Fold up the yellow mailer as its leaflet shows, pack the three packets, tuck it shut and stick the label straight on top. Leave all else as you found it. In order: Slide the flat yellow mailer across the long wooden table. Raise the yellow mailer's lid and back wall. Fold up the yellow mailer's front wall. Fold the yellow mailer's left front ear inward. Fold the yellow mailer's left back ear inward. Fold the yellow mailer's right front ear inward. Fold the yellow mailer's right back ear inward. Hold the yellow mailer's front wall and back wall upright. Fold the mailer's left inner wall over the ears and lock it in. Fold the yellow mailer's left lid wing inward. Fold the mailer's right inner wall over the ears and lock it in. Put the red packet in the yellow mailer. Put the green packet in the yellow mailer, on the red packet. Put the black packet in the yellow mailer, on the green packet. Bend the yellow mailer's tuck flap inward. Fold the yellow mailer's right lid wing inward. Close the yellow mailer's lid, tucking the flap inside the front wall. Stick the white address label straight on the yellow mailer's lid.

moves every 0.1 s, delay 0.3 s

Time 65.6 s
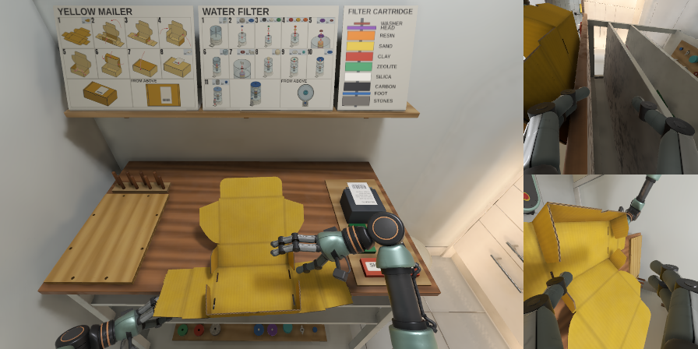C541 R517637325416554501446416501110t500436646i512563647m488562647e569634251 L433691315587521545480598492069t500539646i512462647m488443646e404628232 E500541

R462535502500494499500 L499494497
R477540501500496499500 L499498497
R490537501 L498502497
R497529500
R499519500500501500500 L497508496m500538487
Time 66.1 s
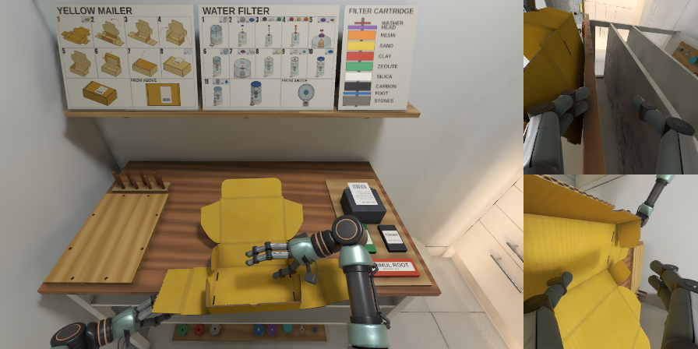C541 R501650326416554492446416495110t500436646i512563647m488562647e550634252 L434685315587523544479597491060t500539646i512462647m488461647e401626227 E500541

R500509500 L496514493
L496521491i500499499
Rt500495499 L496528490m500539487
R498502500t500493499 L496531491m500543487
R499502504499501500500t500492498 L497526491m500550487
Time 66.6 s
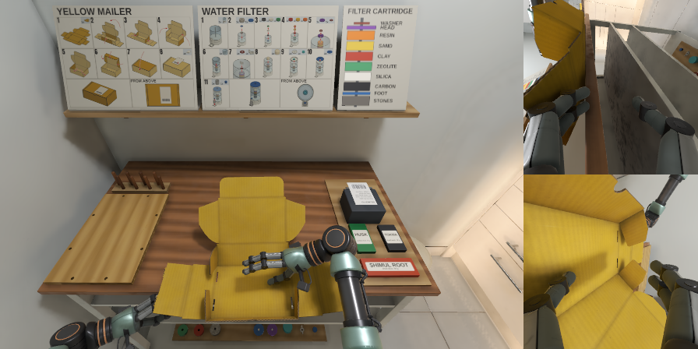C541 R499660326417554492446416494106t500440646i512563647m488562647e548634252 L433685315586523545479597491060t500539646i512463647m488461647e401626227 E500541

R500502510499502501500t500491498 Lm500557487
R501502514500503501500t500490498
R501501515501503501500t500488498
R502501514501503500500t500487497
R502502514500503500500t500487497
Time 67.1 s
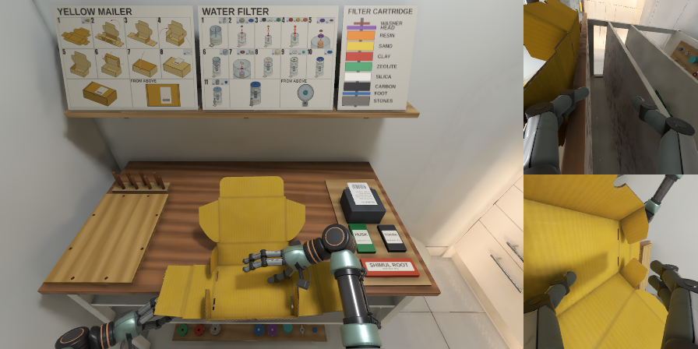C541 R499660329417555493446416496104t500441646i512563647m488562647e549634253 L433691315587522545480598491071t500539646i512462646m488440647e404628232 E500541

Rt500487497
R501503505t500486497
Rt500486496
Rt500485496
Rt500485496
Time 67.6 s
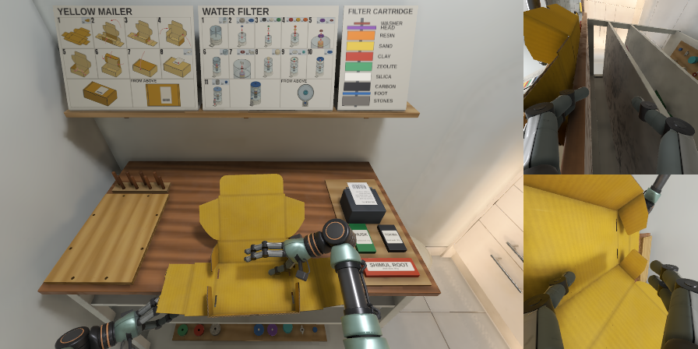C541 R500660334416554497446416498106t500440646i512563647m488562647e550633257 L433691315587522545480598491071t500539646i512462646m488440647e404628232 E500541

Rt500484496
hold
Rt500484495
R501504500t500483495
hold
Rt500483495
hold
Rt500482495
hold
hold
Rt500482495
Rt500482494
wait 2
Rt500481494
hold
L498513492
R503506500 L497504493
R504508500t500481494 L497492493
R504509500 L497482495m500552489
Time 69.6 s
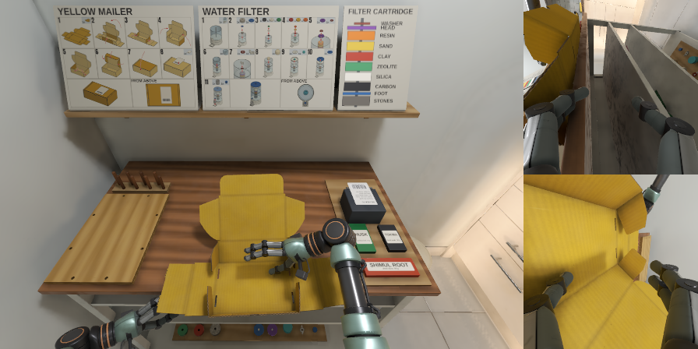C541 R500659334416554497446416498109t500437646i512563647m488562647e550633257 L433691315587522545480598491071t500539646i512462646m488440647e404628232 E500541

R505510500 L500468501500499501500m500486505
Rt500479493 L500467497500497501500i500500501m500470509
Rt500478493 L500464494500495501500m500470508
Rt500476493 L505463493500496500500
Rt500475492 L512465494m500492501
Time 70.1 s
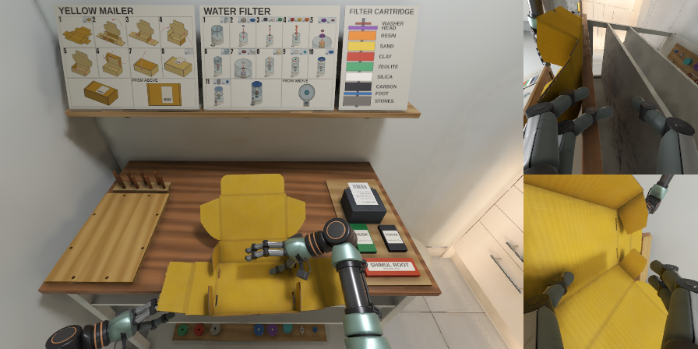C541 R501660335416554497446416498107t500439646i512563647m488562647e552633258 L433685313586525545477597488044t500539646i512462646m488493639e400624224 E500541

Rt500474492 L519467497m500496500
Rt500474491 L524470500
Rt500473491 L528471504499504501500m500499500
Rt500472491 L528475507499508503500
Rt500472490 L531478510498511506500i500497500
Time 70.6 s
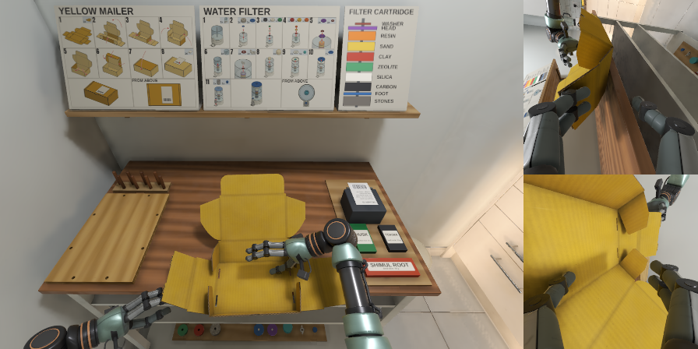C541 R501660335416554497446416498106t500440646i512563647m488562647e552633258 L435669310583526549477596487058t500539646i512463647m488463647e389613213 E500541

Rt500471490 L534484512496511508500
Rt500471489 L537489512494510511500
Rt500470489 L534494510495508513500i500498499
L511499503498503505500
Rt500469488 L484505496502497494500
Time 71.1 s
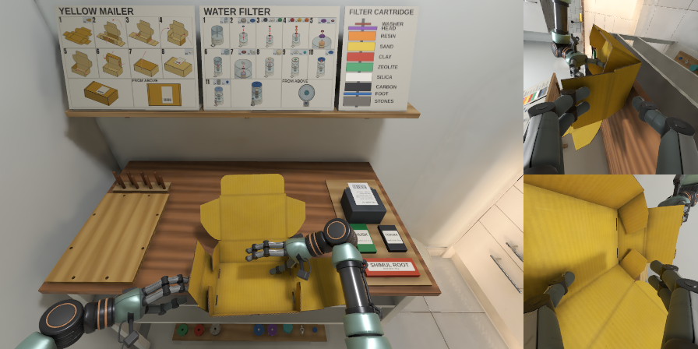C541 R501660335416554497446416498107t500439646i512563647m488562647e552633258 L451655313587534537469594488059t500539646i512463647m488462647e390615216 E500541

L466510491504493488500
Rt500468488 L463512491505490489500
Rt500468488 L465515492504488492500
Rt500469487 L469518493502488495500i500500501
L473522493501492497500
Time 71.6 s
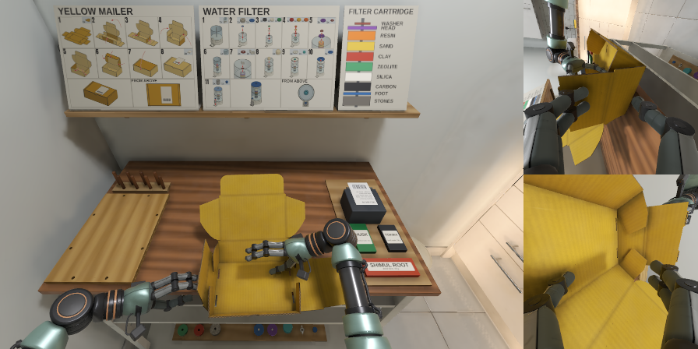C541 R501660335416554497446416498107t500439646i512563647m488562647e552633258 L452655313587535534467594487060t500539646i512461646m488462647e390616217 E500541

L476524494i500501501
L485517497500499500500i500501500
Rt500470489
Rt500471489 L501501501
hold
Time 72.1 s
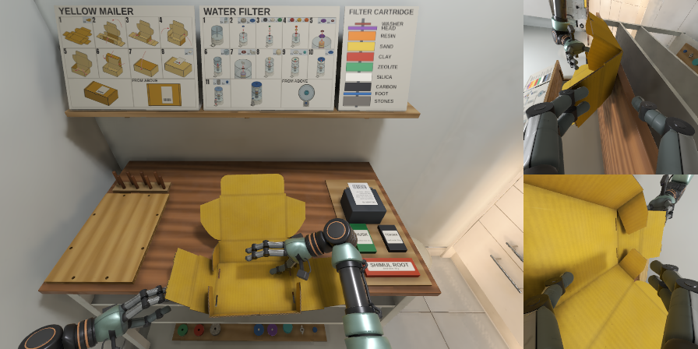C541 R501660335416554497446416498108t500438645i512563647m488562647e552633258 L435665309584525549478597487060t500539646i512461647m488462647e386611212 E500541

R505510500t500472489
hold
L502500502
L502500503
hold
Rt500472490
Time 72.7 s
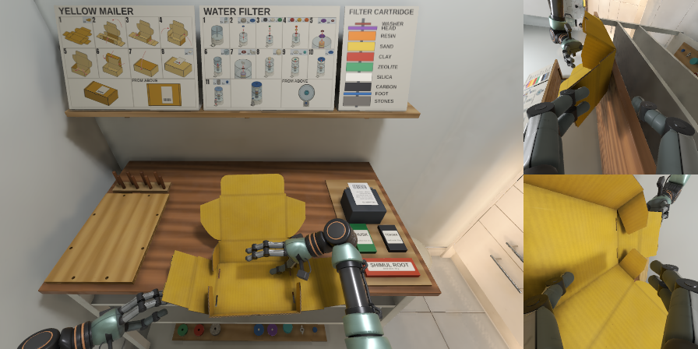C541 R501660335416554497446416498108t500438645i512563647m488562647e552633258 L434667308583526549478597487060t500539646i512462647m488462647e387611212 E500541

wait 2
R501500499t500471490i500501500m500501500 L486487499500501501500t500504500i500496500m500496500
R498489497t500467488i500504500m500505500 L472472498500502502500
R501472491t500469488i500504500 L475459503499508505500t500507500i500493500m500493500
R509460486t500477490i500504500m500504500 L488453509497515509500t500504500i500497500m500496500
R523457487t500499501i500505500m500505500 L498448512496520512500t500508500i500492500m500492500
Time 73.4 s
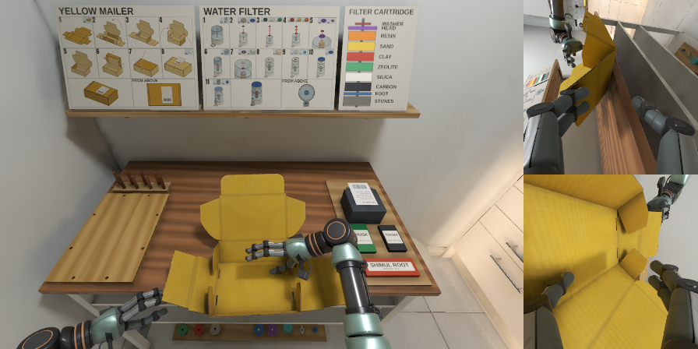C541 R501659335416554497446416498110t500436645i512563647m488563647e551633257 L432665309583526549478597487061t500540646i512461647m488462647e384609213 E500541

R537464490500499501500t500516510i500505500m500505500 L504448513496521513500t500504500i500496500m500496500
R548473493i500506499m500506499 L514454515497519512500t500509500i500491500m500491500
R549481495498500501500i500505499m500505499 L525465515498515509500t500503500i500496500m500496500
R542492497491504501500t500501501i500506498m500506498 L536478515499510506500t500509500i500491500m500491500
R533503497483509501500t500499499i500504498m500504498 L544487516499507504500t500503500i500497500m500497500
